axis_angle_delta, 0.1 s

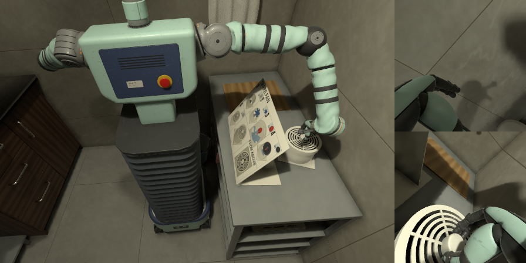R -106 -623 116, -1 0 -100, 95 -30 -1, 28, tips 13 19 105, 20 59 105, 5 60 105. L 413 177 271, 0 0 -100, -100 0 0, 81, tips 13 10 103, 18 -89 104, 3 -89 105. Base. Camera -646 -131 817, 67 -2 -74, -9 -100 -4

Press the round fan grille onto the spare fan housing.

right position: 0.0 -0.1 -0.8; gripper: 1.3; thumb: 0.0 0.9 -0.1; index: -0.1 -0.5 -0.1; middle: 0.0 -0.5 -0.1
left rotation: 0.03 1.00 0.09 0.1
base: 0.0 0.0 0.0
